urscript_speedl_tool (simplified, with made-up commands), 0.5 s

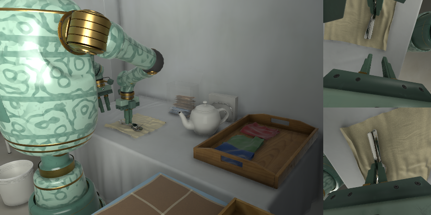R -186 460 1207, -4 100 1, 71 3 70, 7. L -311 416 1278, 18 97 -16, -69 1 -73, 28. Base. Camera 495, -1 31 95, 100 5 0

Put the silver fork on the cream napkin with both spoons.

right: speedl(in_tool([-0.001, 0.000, 0.008, 0.02, 0.00, 0.00]), a=5)
right: rq_move(244)
left: speedl(in_tool([0.000, 0.000, 0.000, 0.00, 0.00, 0.00]), a=5)
left: rq_move(189)
set_base([0.000, 0.000, 0.000])
